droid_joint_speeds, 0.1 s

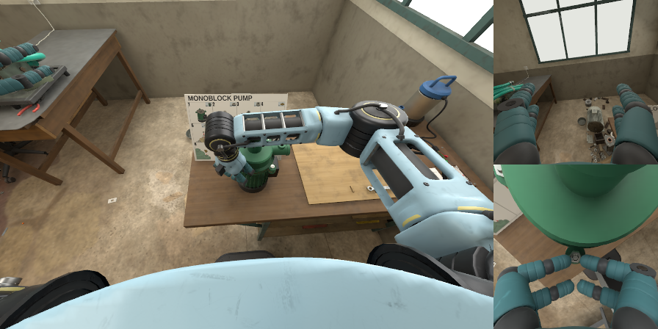R joints 80 13 -92 102 -105 93 37, 393 14 192, 9 -9 -99, -62 -79 2, 9, tips 19 -13 109, 19 13 109, -19 9 107, -19 -10 107. L joints -7 47 47 137 -128 60 -83, 477 426 527, 100 4 -7, 3 -99 -14, 112, tips 19 66 131, 19 -66 131, -19 -66 131, -19 66 131. Torso joints 768. Base. Camera 122 -3 674, 53 -4 -84, -8 -100 0

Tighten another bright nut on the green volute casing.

[0.02, 0.04, -0.02, 0.05, -0.01, -0.04, -0.26, 1.00, 0.000, 0.000, 0.000, 0.000, 0.000, 0.000, 0.000, 0.014, 0.006, 0.000, -0.012, 0.006, 0.00, 0.00, 0.00, 0.00, 0.00, 0.00, 0.00, 0.00, 0.000, 0.000, 0.000, 0.000, 0.000, 0.000, 0.000, 0.000, 0.000, 0.000, 0.000, 0.000, 0.000, 0.000, 0.000, 0.00]
